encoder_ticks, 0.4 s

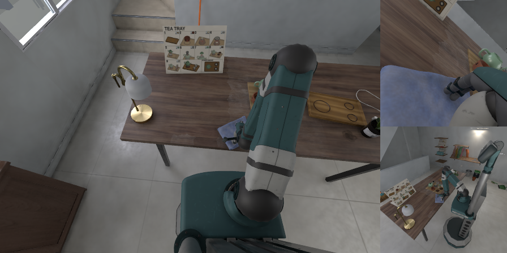R joints 16 52 141 -56 0, 429 -88 26, 9 -3 -100, 96 -27 10, 95, tips 17 -4 124, 21 106 124, 4 106 126. Torso joints 663. Base. Head 0 60. Camera 7 173 848, 50 0 -87, 0 -100 0
2227,2639,3654,1414,2049,95,17,-4,124,21,106,124,4,106,126,663,0,0,2048,2049,2730

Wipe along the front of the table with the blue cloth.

2229,2585,3670,1447,2046,96,15,-7,123,21,106,124,4,106,125,662,0,0,2048,2050,2730
